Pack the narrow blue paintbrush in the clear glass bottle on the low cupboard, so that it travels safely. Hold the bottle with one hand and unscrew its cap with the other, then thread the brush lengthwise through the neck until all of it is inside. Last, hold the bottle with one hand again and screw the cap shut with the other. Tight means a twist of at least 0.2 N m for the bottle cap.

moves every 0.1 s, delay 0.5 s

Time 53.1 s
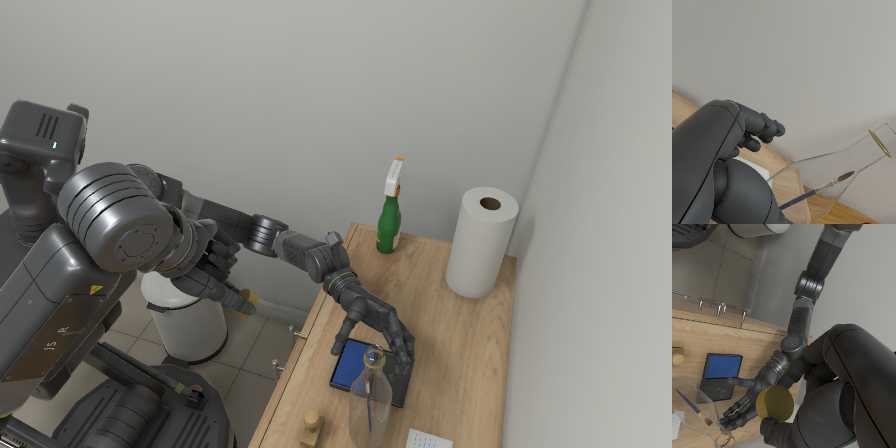C543 R470618346564577500453539579016t515525624i515567625m507545562r490543556l478542551e402617302 L514677367486507401401500515096t515513623i521398625m504396625r488397622l472401605e456711475

hold
hold
hold
hold
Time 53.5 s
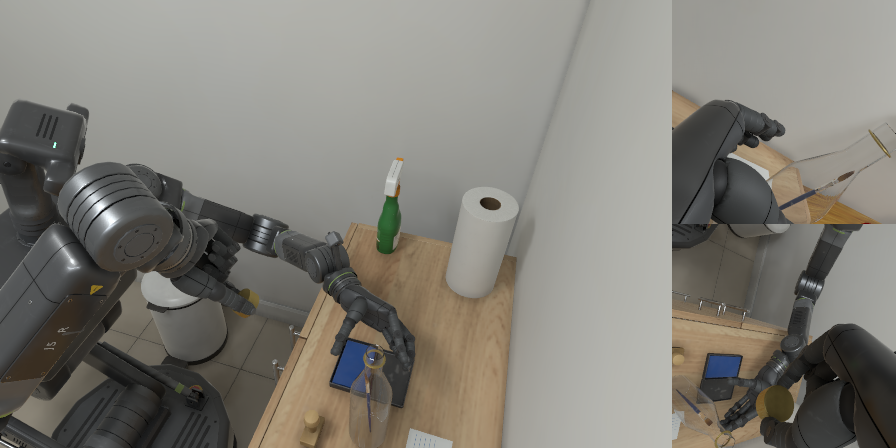C543 R470618346564577500453539579016t515525624i515567625m507545562r490543556l478542551e402617302 L514677367486507401401500515096t515512623i521398625m504393625r487393622l472396603e456711475

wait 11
L498502490t500494502i500499500m500502500r500502500l500502501
L496506479i500502500m500505500r500505500l500504502
L494509472m500505500
L495509472t500495500i500504500m500507500r500506500l500502501
L495509473t500491500i500508500m500510500r500509500l500504502
L495509473t500490500i500511500m500512500r500511500l500505502e500503478
L495509473t500490500i500510500m500511500r500511500l500505502e499503478
L496508475t500497500i501500500m500501500r500505500
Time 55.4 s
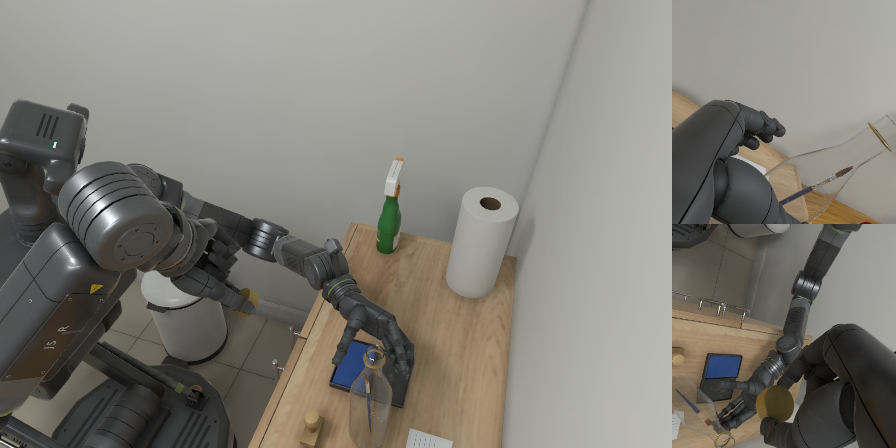C543 R470618347564577500453539579016t515525624i515567625m507545562r490543556l478542551e402617302 L513679362485507401401500515094t515508624i521400626m504397625r487397622l472401605e456712471

L496505484t500487500i500504500m500501500l500502501
Lt501470496i500515499m500508499r500503500l500503501
L498499499t502463492i499521498m500512498r500505500l500502501
Lt502471492m500510498l500504501
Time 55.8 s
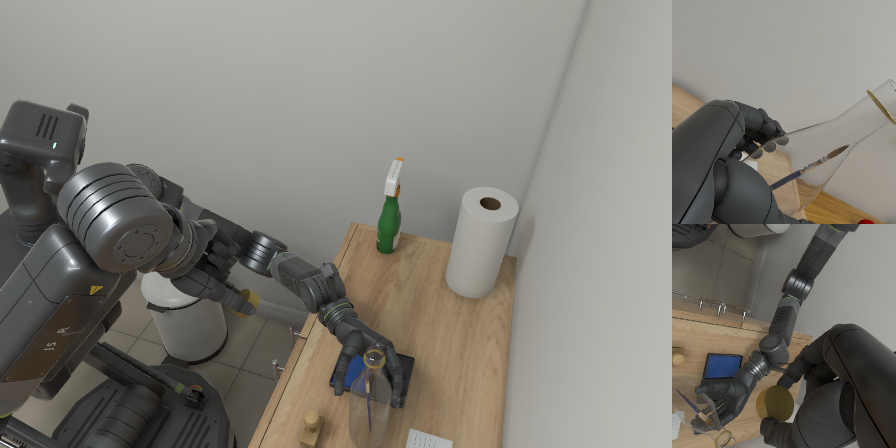C543 R470618346564577500453539579016t515525624i515567625m507545562r490543556l478542551e402617302 L512683351485507401401500515073t515497625i521410626m504409625r487409622l472407608e455715462

Lt502467489i500523496m500513498r500505499l501503501
Lm500512499r500505499l501505502
Lt500466490i500520497m500510499
Lr500504500
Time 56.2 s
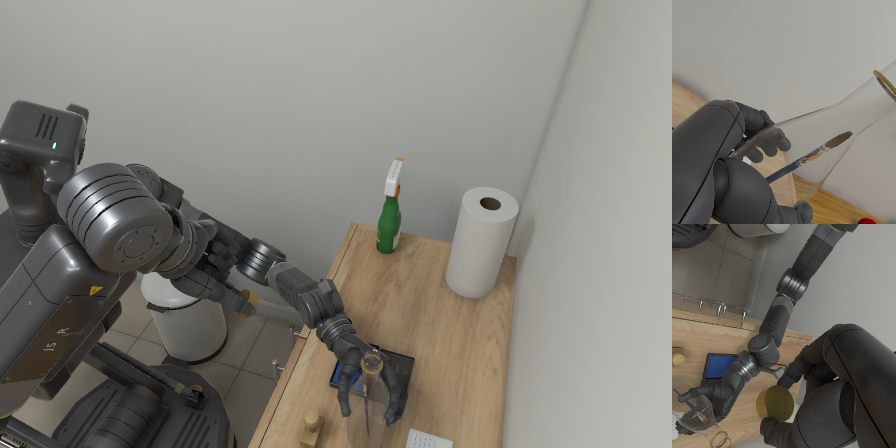C543 R470618346564577500453539579016t515525624i515567625m507545562r490543556l478542551e402617302 L511685346486508401401500515050t516482624i521418625m504416625r487414622l472408608e455716457

hold
hold
hold
hold
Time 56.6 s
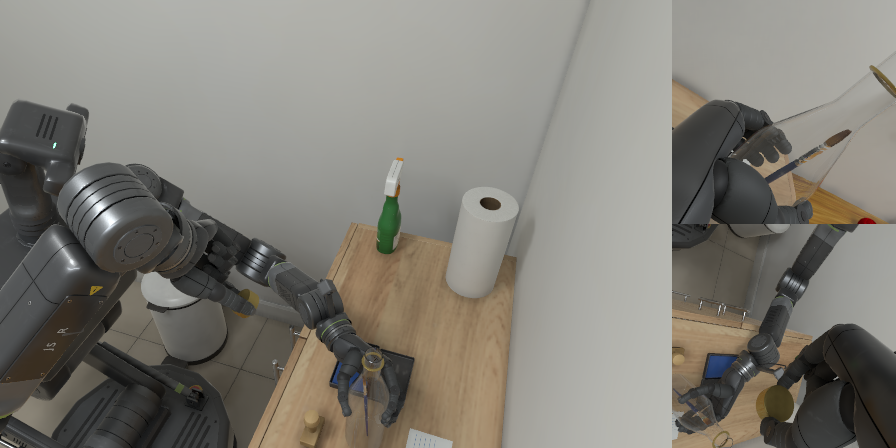C543 R470618346564577500453539579016t515525624i515567625m507545562r490543556l478542551e402617302 L511685345485508401401500515045t517482624i521421624m504422625r487417621l472409609e454716456

L500498502l502503501
hold
hold
hold
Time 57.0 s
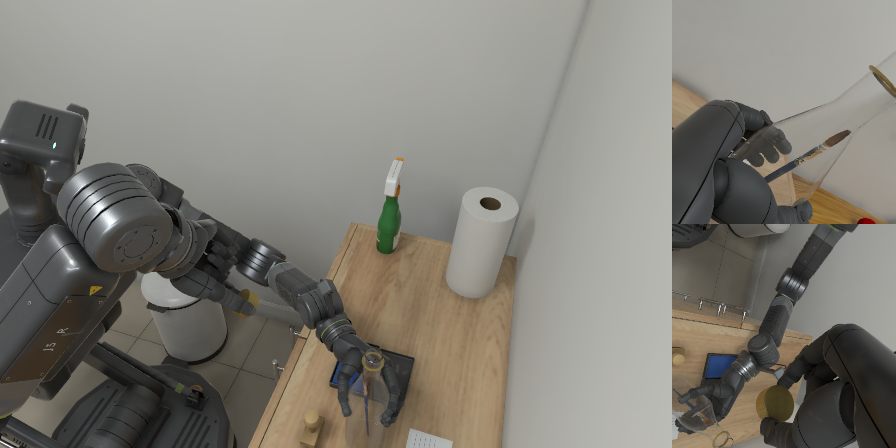C543 R470618346564577500453539579016t515525624i515567625m507545562r490543556l478542551e402617302 L511685345486507401401500515045t517482624i521421624m504422625r487418622l472410609e454716456

L496489502t499466490l503503501
L493480503
L491472502500500496500
L491471500500500492500
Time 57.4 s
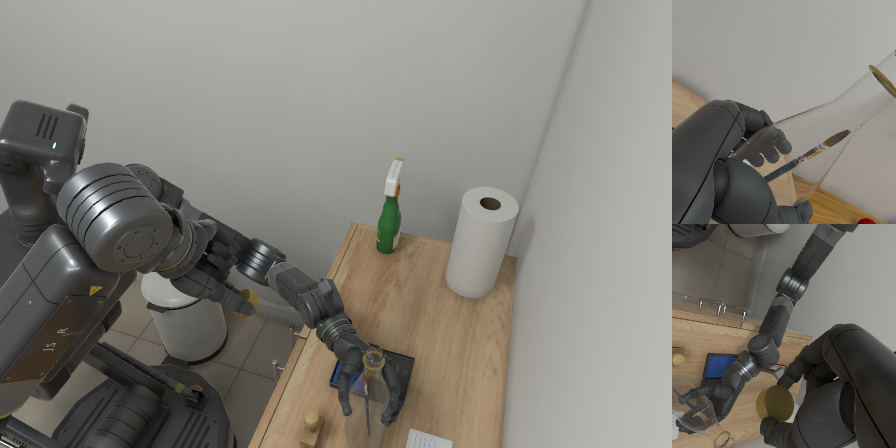C543 R470618346564577500453539579016t515525624i515567625m507545562r490543556l478542551e402617302 L511685346486507401401500514045t517482624i521421624m504422625r487418622l472409609e455716457

L490470497500500484500
L489469495499499477500
L489472494499499473500
L490473494499499473500
L490473494499498472500
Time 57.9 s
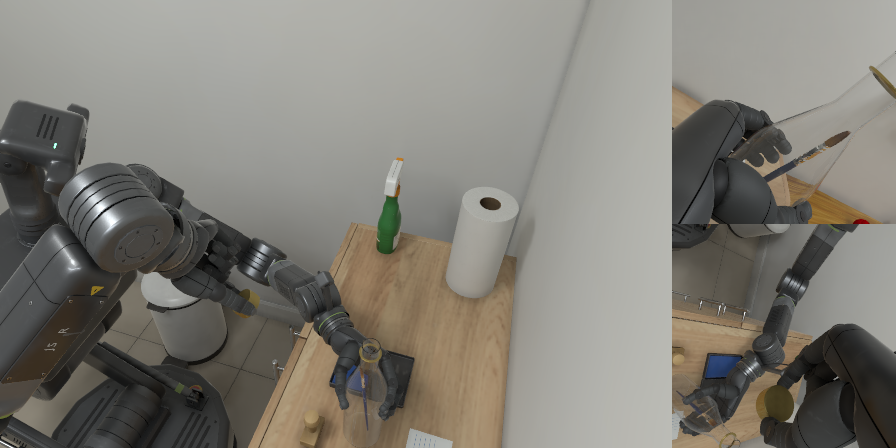C543 R470618346564577500453539579016t515525624i515567625m507545562r490543556l478542551e402617302 L509680346486508401401501514045t516482624i521421624m504422625r487418622l472409609e455715456

L489473493499498473500
L485470493499499474500
L481466495500499478500
L475465498500499486500
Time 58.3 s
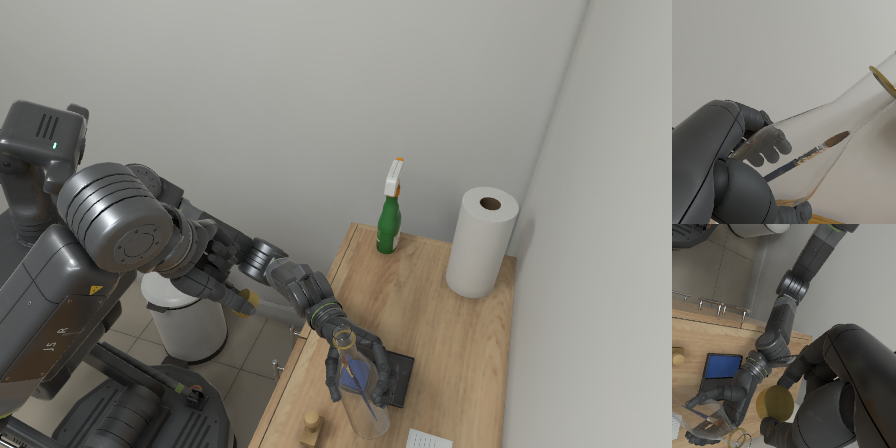C543 R470618346564577500453539579016t515525624i515567625m507545562r490543556l478542551e402617302 L506670345489510401405527513045t516482624i521421624m504422625r487418622l472409609e456714455

L473466500t498466490i500518498r501504500l502502501e502496491
L480477501500500498500
hold
hold
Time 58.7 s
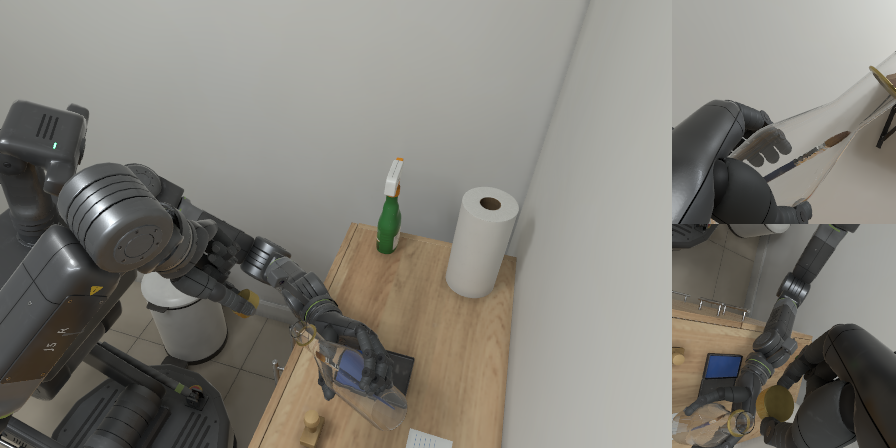C543 R470618346564577500453539579016t515525624i515567625m507545562r490543556l478542551e402617302 L501658341495511401422562511045t516482624i521421624m504422625r487418622l473409609e459710453

hold
hold
hold
L498498501
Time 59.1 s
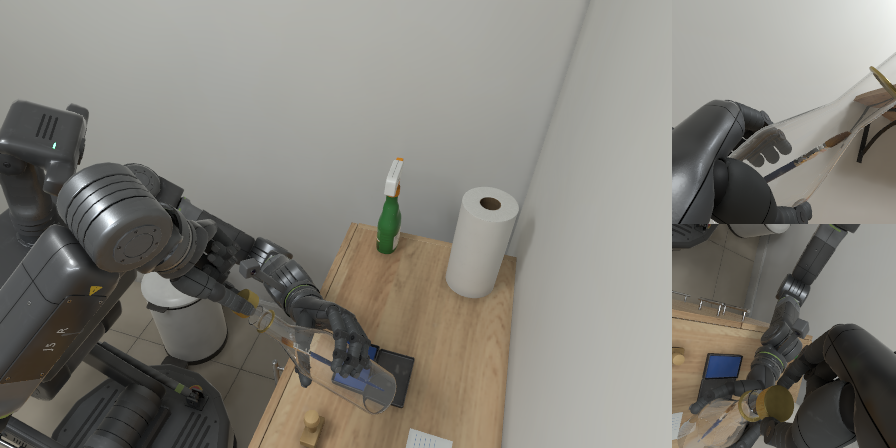C543 R469617346564577500453539579016t515525624i515567625m507545562r490543556l478542551e402617302 L493648341497511401428569510045t516482624i521422625m504422625r488418622l473409609e459709450

L498498500
hold
hold
hold
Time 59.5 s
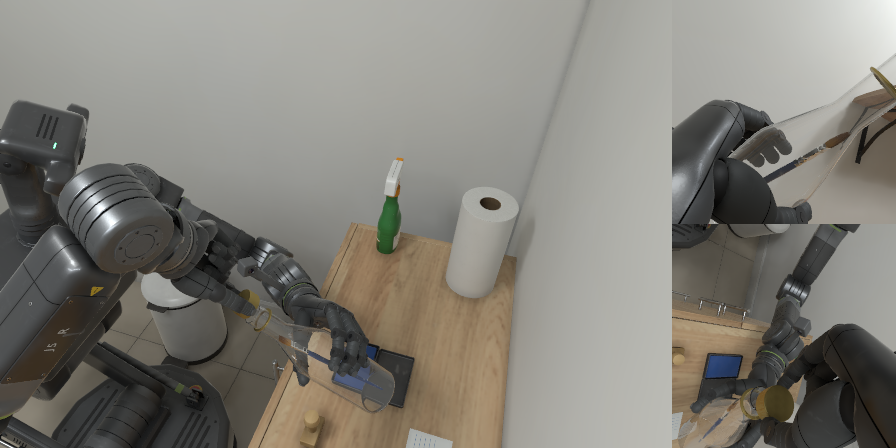C543 R470618346564577500453539579016t515525624i515567625m507545562r490543556l478542551e402617302 L493648341497512401428569510046t516482624i521422625m504422625r488418622l473409609e460709450

R495503501500500497500
R491507501501500494500
R493508500501500494500
R499506500
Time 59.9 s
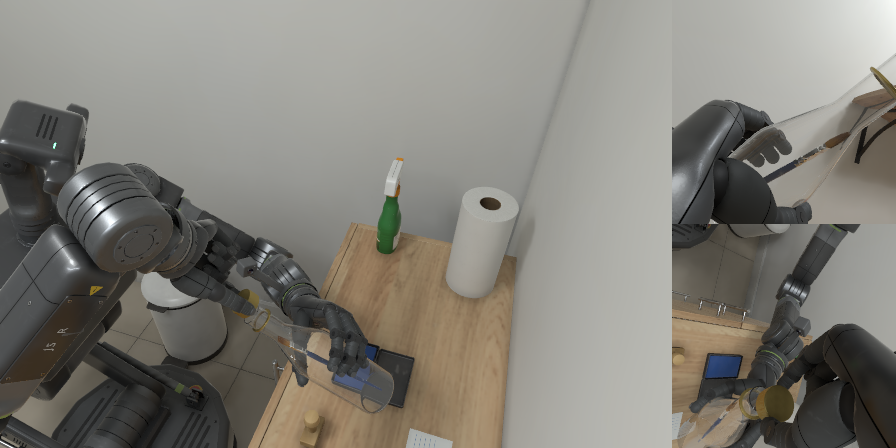C543 R470618346564577500453539579016t515525624i515567625m507545562r490543556l478542551e402617302 L493648341497512401428569510046t516482624i521422625m504422625r488418622l473409609e459709450

R504504501
R504504502
R504504502
R503504501
R504504501
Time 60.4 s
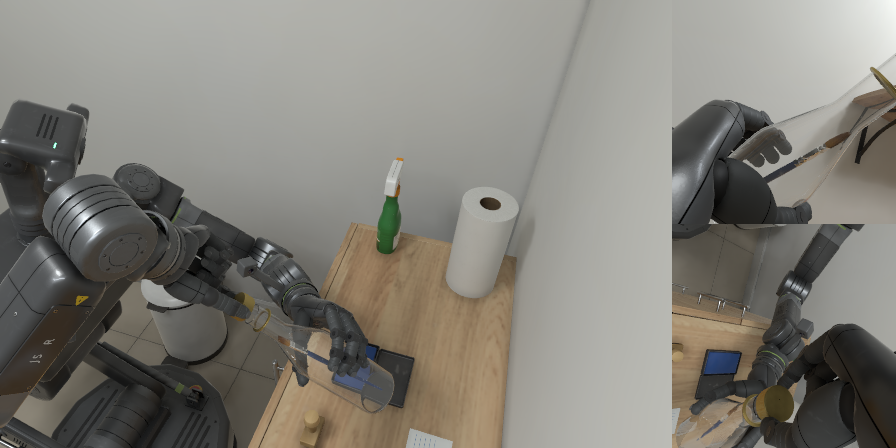C543 R468620346568573500455541580016t515525624i515567625m507545562r490543556l478542551e399620297 L493648341497512401428569510046t516482624i521422625m504422625r488418622l473409609e459709450

R503504501502503500500
R502502501515516500500
R501500501529531500500e478518472
R500499499539541500500 Lm501509497r500504499l502502501
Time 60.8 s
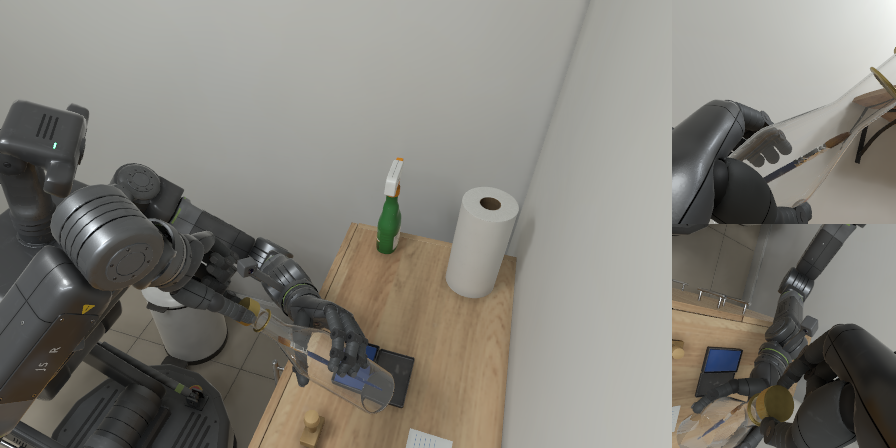C543 R470622346568573501455541580016t515525624i515567625m507545562r490543556l478542551e400621297 L493648341497512401428569510046t516482624i521422625m504422625r488418622l473409609e459709450

R499499500541543501500
R499499500541543501500e462517472
R500498501540542500500e458506479
R499498501536537500500
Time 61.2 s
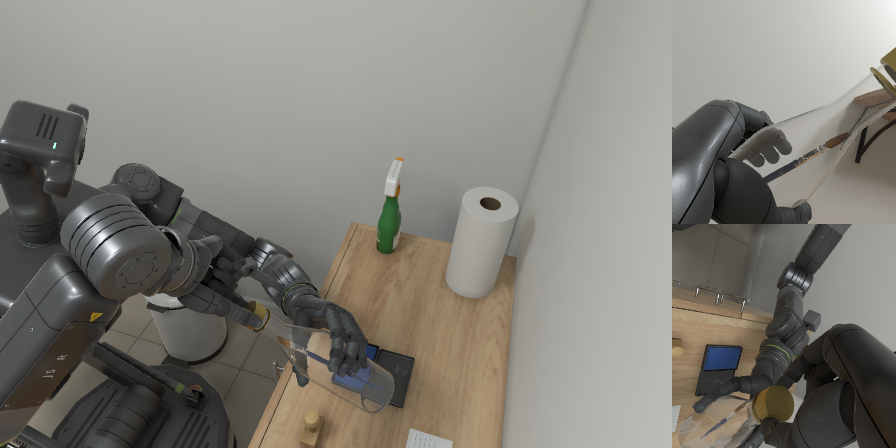C543 R471624347568573500461536584016t515525624i515567625m507545562r490543556l478542551e399623295 L493648341497512401428569510046t516482624i521422625m504422625r488418622l473409609e459709450

R499499502531532500500
R500499502528528500500e478491498
R500499502526527500500e487493500
R499499501526528501500e500500500
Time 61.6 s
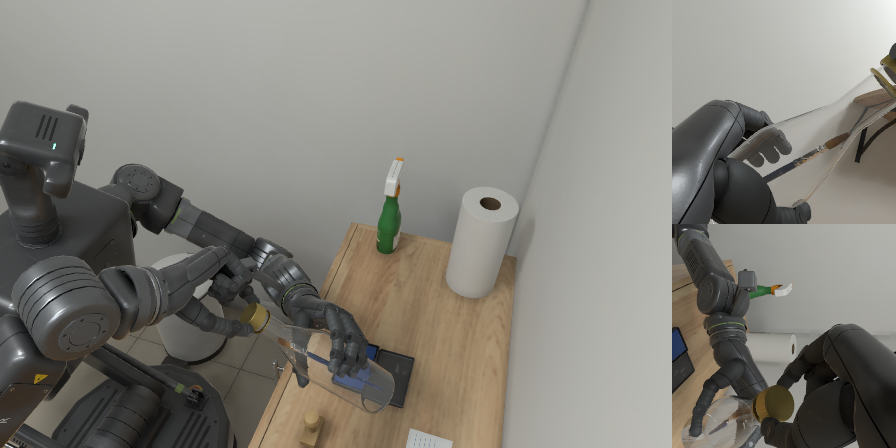C543 R472624346568573500521481596016t515525624i515567625m507545562r490543556l478542551e382631281 L493648341497512401428568510045t515482624i521422625m504422625r487418621l473409609e460709450

R500500501527529501500e515509500
R501499501530532500500e526510503
R501499501534537500500
R500498501538541500500
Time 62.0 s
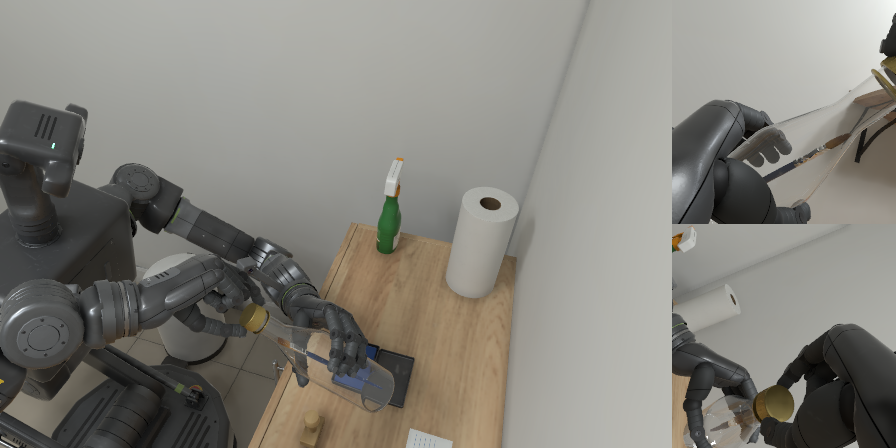C543 R472624346568573501553450569016t515525624i515567625m507545562r490543556l478542551e374629279 L493648341497512401428568510045t515482624i521422625m504422625r487418621l473409609e460709450

R499498502540543501500 Lt501466491l500502501
R499499502541544501500e535471534
R499499501541545501500
R500500501540544502500e523464542 Lm500509497l500501500
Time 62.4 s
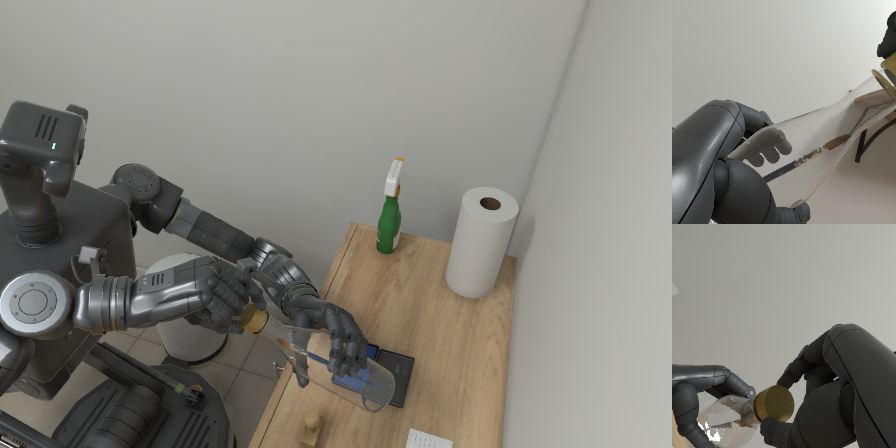C543 R472624346568573501571434524016t515525624i515567625m507545562r490543556l478542551e377630280 L493648341497512401428569510045t515482624i521422625m505422625r487418621l473409608e460709450

R499501501540544502500e512460543
R499500501540544502500e504460543
R498499501540544501500e503467540
R499499501529532501500e501479529
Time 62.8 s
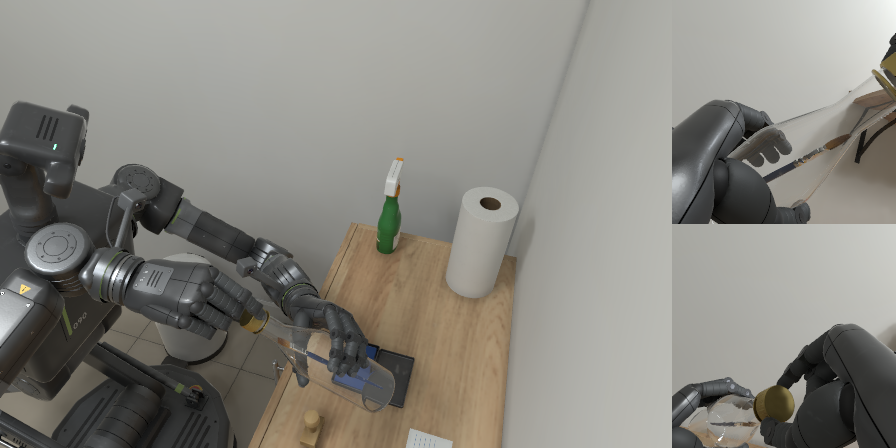C543 R472624346569573502564441451016t515525624i515567625m507545562r490543556l478542551e389623288 L493648341497512401428569510045t515482624i521422625m505422625r487418621l473408608e460709450

R499499501515517500500
hold
R499499500501500500500
hold
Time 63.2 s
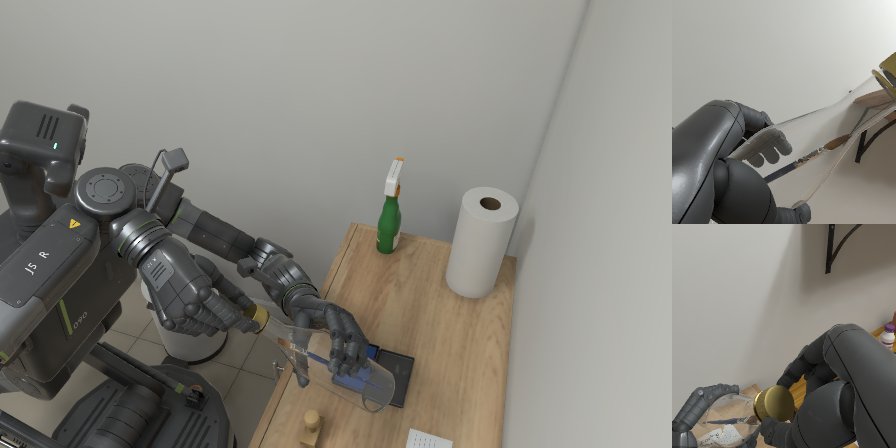C543 R472624346569572501520482404016t515525624i515567625m507545562r490543556l478542551e395609304 L493648341497512401428569510046t515483624i521422625m504423624r487418621l472408608e460709450

Rt501509498i501491498
Rt500502500i500498500
Rt500499500i500501500
Rt500499500i500501500
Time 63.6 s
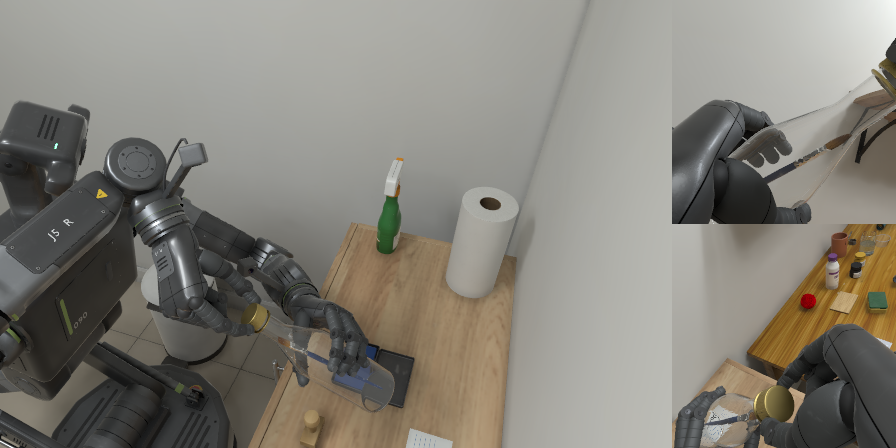C543 R472624346569572500491508401016t515525624i515567625m507545562r490543556l478542551e395604311 L493648341497512401428569510046t515483624i521422625m504423624r487418621l472408608e460709450

Rt500499500i500502500
Rt500498500i500503500
Rt500494500i500507500m500499503r500499502l500499501
Rt500493500i500508500m500499507r500500504l500499504
Rm500498507r500498505l500499503
Rt500498500m500500506r500499503l501499505
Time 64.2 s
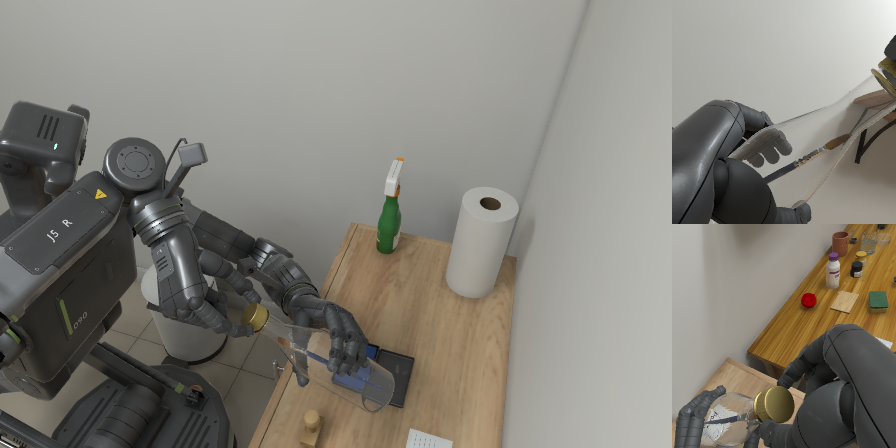C543 R472624346569573501492509401019t515522625i515569625m507545562r490543556l478542551e395604311 L493648341497512401428569510046t515483624i521422625m504423624r487418621l472408608e460709450

Rm500500505r500500502
Rt501500500r500500502l501499504
R497499501497497497500t501498500i500503500l500500502
R494499500488488489500r500500502l500500502
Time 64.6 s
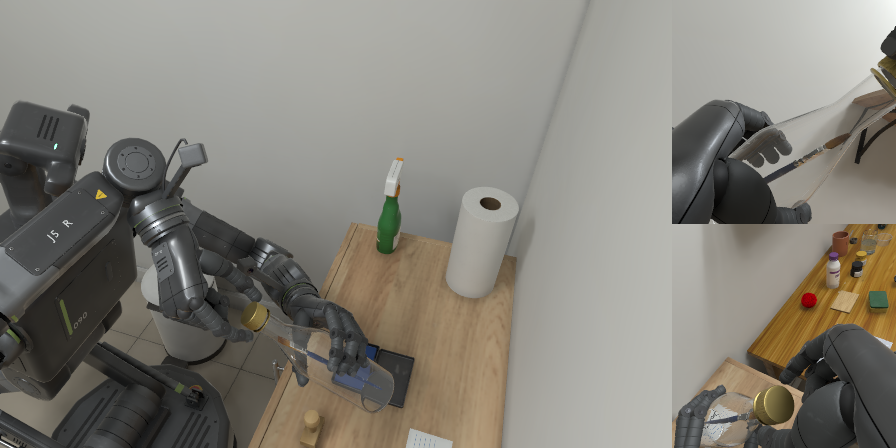C543 R472624346569573501492509401028t514517625i515576625m507543567r490542559l478540554e395604311 L493648341497511401428569510045t515483624i521422625m504423624r487418621l472408608e460709450

R492500500479478481500m499500501r500500502
R491500498476471478500e470513462
R492500497477468479500r500499501e474528453
R493500495479466480500r500499501e473542447
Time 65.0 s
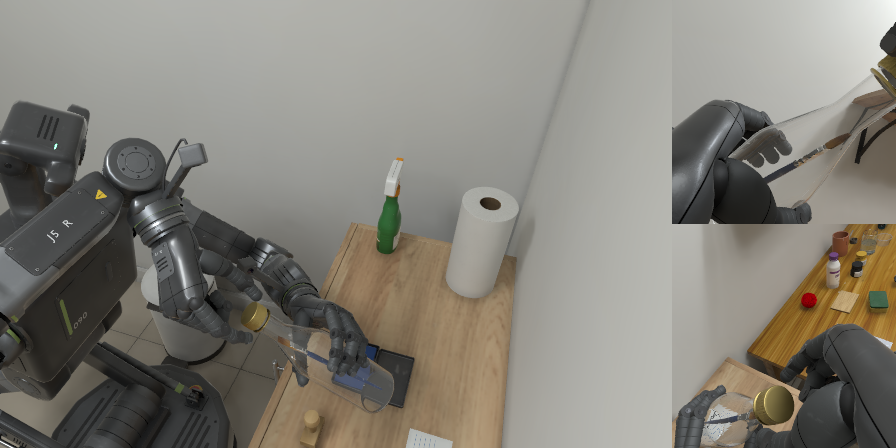C543 R472624346569572501493508401031t515515625i515578625m507543573r490541563l479539559e395604311 L493648341497512401428569510045t515483624i521422625m504423624r487418621l472408608e460709450

R495501494480465481500e468552445
R496500493482464482500e456554449 Lt501465491i500516498
R497499493483463484500e451555457
R499499494485462487500e456552468
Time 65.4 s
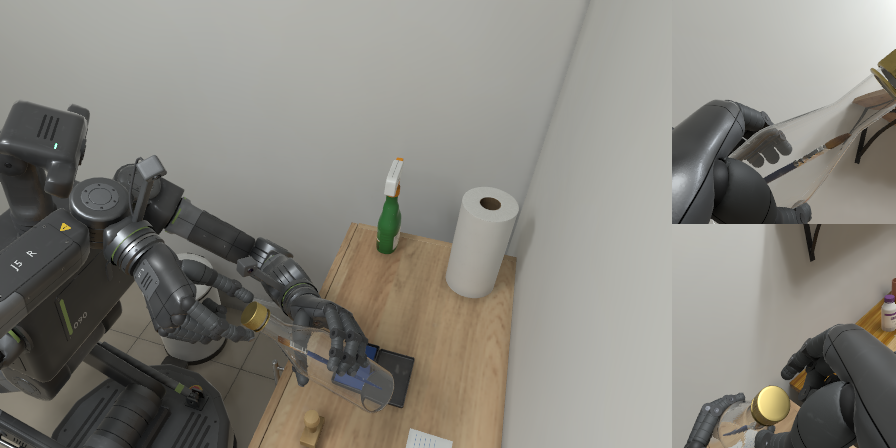C543 R470624346584553509524477406033t515514625i515580625m506543574r490541565l479539560e385609298 L493648341497512401428569510045t515483624i521422625m504423624r487418621l472408608e460709450

R502499494487463490500e465541479
R504498494490469493500
R504498495493475495500
R504497498494480496500
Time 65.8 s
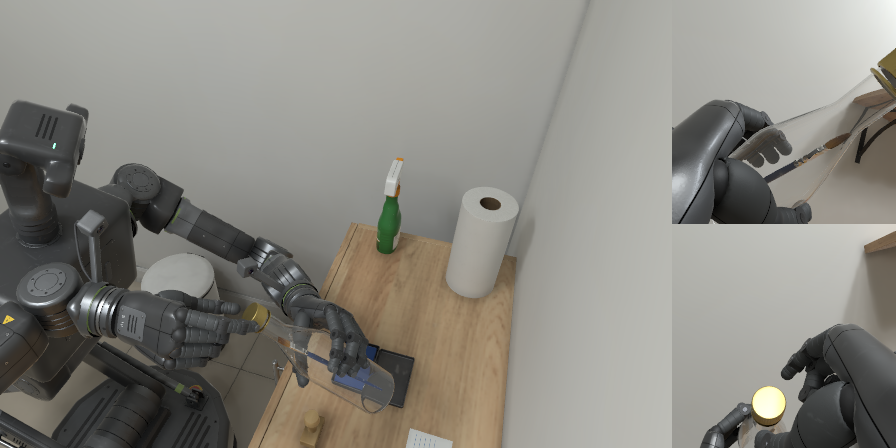C543 R469624344585540534551451430033t515514625i515580625m506543574r490540566l479539560e375624283 L493648341497512401428569510046t516483624i521422625m504423624r487418621l472409608e460709450

R504496499495481497500
R504495499495480497500e496457517
R504494498494477498500e503453521
R505497499492475499500e517466518
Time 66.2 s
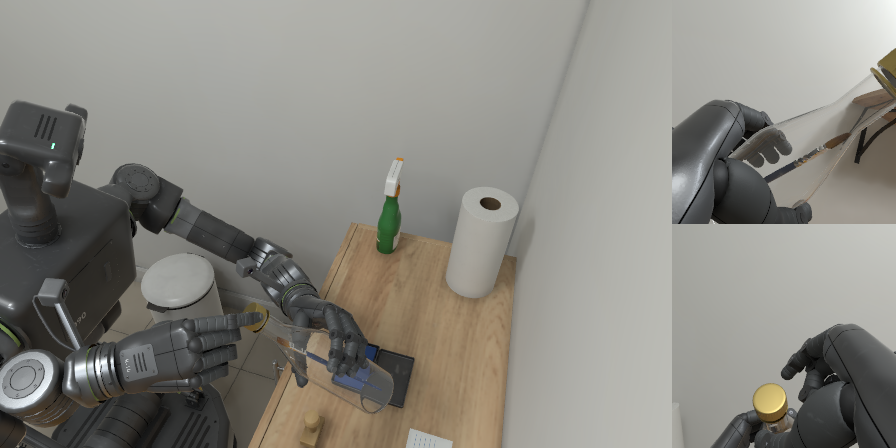C543 R469624343568539562568435467033t515514625i515580625m506543574r490540566l479539560e361639274 L493648341497512401428569510046t516483624i521422625m504423624r487418621l472409608e460709450

R506499501491472501500e533482513
R508499502490466503500e551494512
R508499504488462505500e567500516
R509500506487461508500e576502525
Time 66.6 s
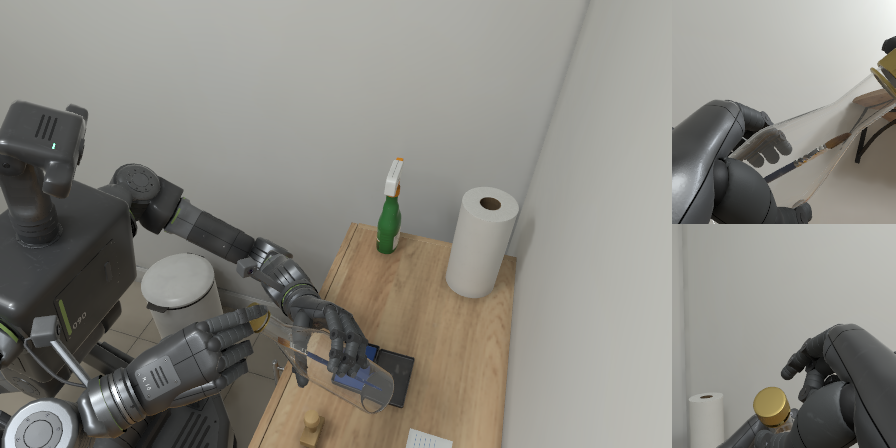C543 R470623342552541575571430490033t515514625i515580625m506543574r490540566l479539560e358631276 L493648341497512401428569510046t516483624i521422625m504423624r487418621l472409608e459709450

R507500508487463509500
R504499508488467510500
R502499508489471509500
R501499506490475508500
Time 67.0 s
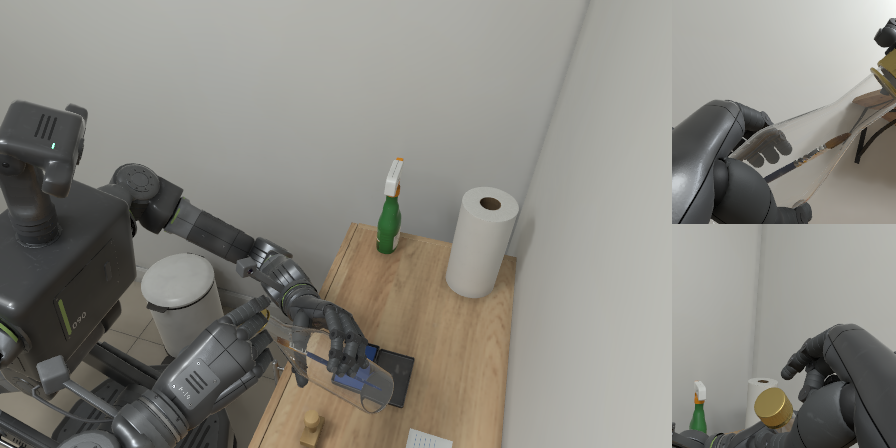C543 R472623342519552583568432527033t515514625i515580625m506543574r490540566l479539560e369622282 L493648341497512401428569510045t516483624i521422625m504423624r487418621l472409608e460709450

R500499505493484505500
hold
hold
hold
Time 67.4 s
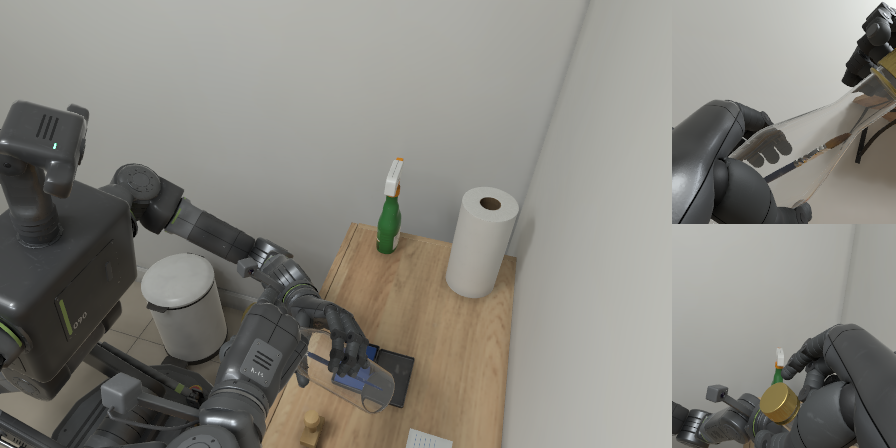C543 R473624344474565572554448566033t515514625i515580625m506543574r490540566l479539560e396622294 L493648341497512401428569510045t516483624i521422625m504423624r487418621l472409608e459709450

hold
hold
hold
hold
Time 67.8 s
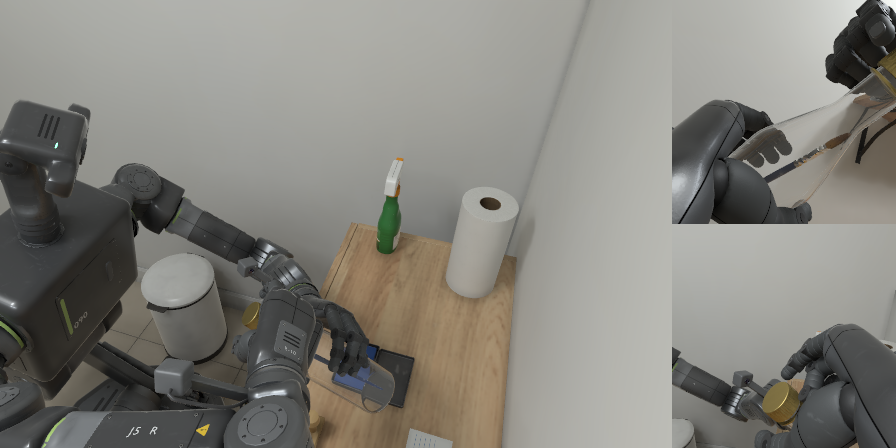C543 R473625345458568560544457579033t515514625i515580625m506543574r490540566l479539560e412624307 L493648341497512401428569510045t516483624i521422625m504423624r487418621l472409608e459709450

R498498502
hold
hold
R499499502
